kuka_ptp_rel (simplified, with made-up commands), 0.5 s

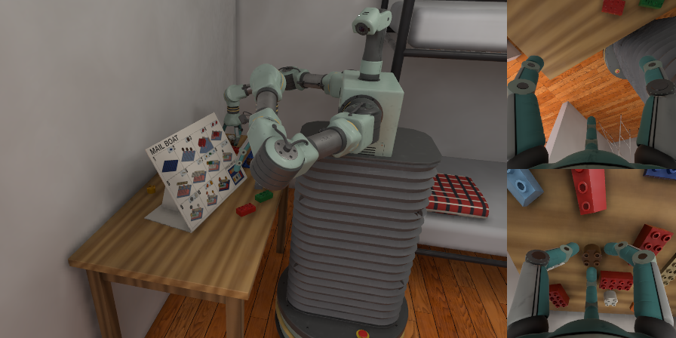R joints 86 43 -108 56 124 -84 -29, 592 -422 22, 0 -1 -100, 41 91 -1, 45, tips 0 -30 147, 26 16 146, -27 15 147. L joints 86 63 -55 140 -124 145 -67, 300 286 257, 0 0 -100, 0 -100 0, 142, tips 0 82 147, 71 -41 147, -71 -41 147. Torso joints 254. Base. Camera 131 1223 714, 19 -88 -44, -98 -22 2

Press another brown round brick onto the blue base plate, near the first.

R: PTP_REL {A1 -0.03, A2 -0.04, A3 0.02, A4 -0.09, A5 0.02, A6 -0.01, A7 -0.05}
R: GRIP(13.2)
R: SET_thumb({thumb_x 0.0, thumb_y 13.7, thumb_z 0.0})
R: SET_index({index_x -11.4, index_y -7.3, index_z 0.1})
R: SET_middle({middle_x 11.7, middle_y -7.3, middle_z 0.1})
